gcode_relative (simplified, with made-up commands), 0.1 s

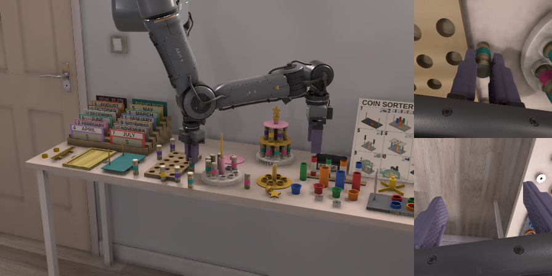R 483 -87 287, 0 0 -100, 0 100 0, 94. L 62 353 55, 0 0 -100, 83 -56 0, 19. Base. Camera 309 -1626 824, -9 94 -32, 100 9 -1

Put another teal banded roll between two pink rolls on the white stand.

T2 G91 G1 X-0.1 Y0.0 Z5.8 A0.0 B0.0 C0.0 S17.2
